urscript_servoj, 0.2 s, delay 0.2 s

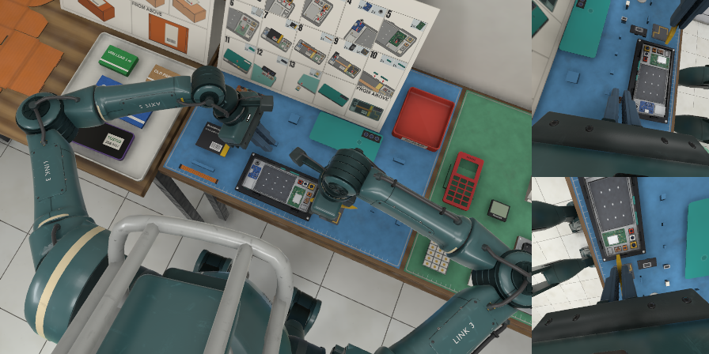R joints 84 34 -82 118 89 -92 -7, 369 -75 72, -1 8 -100, 100 0 -1, 7. L joints 75 47 -80 106 -80 63 -37, 446 82 51, 0 -57 -82, -100 0 0, 7. Torso joints 317. Base. Camera 128 -62 949, 26 12 -96, 40 -92 -1
servoj([1.4739, 0.5956, -1.4337, 2.0602, 1.5547, -1.6008, -0.1161]) # right
rq_move(239) # right
servoj([1.3117, 0.8248, -1.3969, 1.8497, -1.3952, 1.0950, -0.6401]) # left
rq_move(238) # left
set_torso([0.317])
set_base([0.000, 0.000, 0.0000])

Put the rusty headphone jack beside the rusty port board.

servoj([1.4605, 0.5887, -1.4495, 2.0559, 1.5328, -1.5969, -0.1133]) # right
rq_move(255) # right
servoj([1.3883, 0.8017, -1.4079, 1.6145, -1.3915, 1.2940, -0.7979]) # left
set_base([0.000, 0.000, -0.0001])
